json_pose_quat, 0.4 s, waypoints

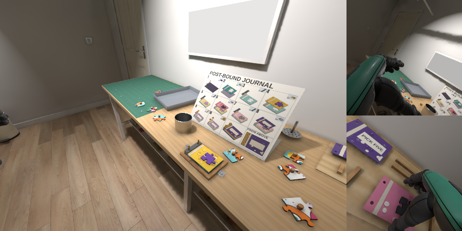R 468 -653 48, -2 1 -100, 69 -72 -2, 96, tips 15 -8 124, 21 101 126, 4 103 125, -13 103 122, -27 99 105. L 363 393 286, 69 -71 -14, -69 -60 -41, 96, tips 15 12 123, 21 -106 124, 4 -106 125, -13 -107 122, -28 -104 102. Base. Head 8 17. Camera 207 13 449, 84 13 -52, 13 -99 -3
{"right": {"position": [0.468, -0.653, 0.048], "rotation": [0.009, -0.928, -0.372, 0.005], "gripper": 0.096, "thumb": [0.015, -0.008, 0.124], "index": [0.021, 0.101, 0.126], "middle": [0.004, 0.103, 0.125], "ring": [-0.013, 0.103, 0.122], "little": [-0.027, 0.099, 0.105]}, "left": {"position": [0.363, 0.393, 0.286], "rotation": [0.119, 0.619, -0.433, 0.644], "gripper": 0.096, "thumb": [0.015, 0.012, 0.123], "index": [0.021, -0.106, 0.124], "middle": [0.004, -0.106, 0.125], "ring": [-0.013, -0.107, 0.122], "little": [-0.028, -0.104, 0.102]}, "base": [0.000, 0.000, 0.000], "head": [0.135, 0.296]}

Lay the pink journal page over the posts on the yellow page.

{"right": {"position": [0.467, -0.654, 0.023], "index": [0.021, 0.104, 0.125], "little": [-0.028, 0.102, 0.103]}, "left": {"position": [0.364, 0.393, 0.286], "rotation": [0.119, 0.618, -0.433, 0.645]}, "base": [0.000, 0.000, 0.001]}
